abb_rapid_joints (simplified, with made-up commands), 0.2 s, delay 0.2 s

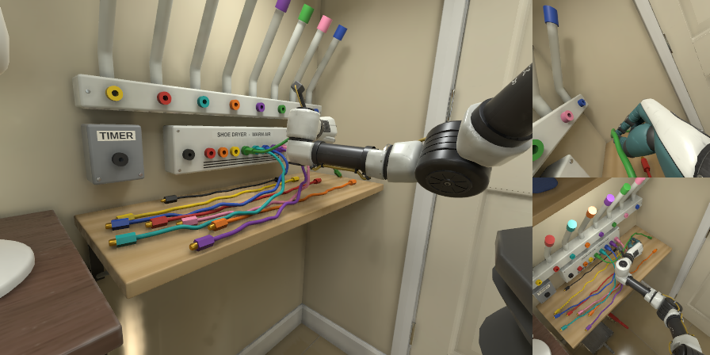R joints 22 48 70 -37 -78 157, 445 -752 957, 54 -79 -30, -78 -60 19, 0, tips 14 40 124, 17 51 126, 6 44 68, -10 42 60, -21 40 54. Torso joints 255. Base. Camera 239 68 979, 40 -89 -20, -91 -41 3
MoveAbsJ [22.5,47.5,70.1,-37.1,-77.8,157.0], v10, fine, tool0;
g_MoveTo 0.0;
Set_thumb [14.4,40.3,123.8];
Set_index [16.6,51.4,125.6];
Set_middle [6.5,44.2,68.2];
Set_ring [-9.6,41.9,59.9];
Set_little [-21.1,40.0,54.4];
Set_torso [254.7];
Set_base [0.0,0.0,0.0];

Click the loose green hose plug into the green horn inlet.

MoveAbsJ [20.1,45.6,72.6,-36.3,-85.8,156.6], v150, fine, tool0;
Set_thumb [15.5,43.4,122.8];
Set_index [17.2,47.5,124.4];
Set_middle [6.5,44.2,67.5];
Set_ring [-9.6,40.9,60.9];
Set_little [-20.7,39.9,54.3];
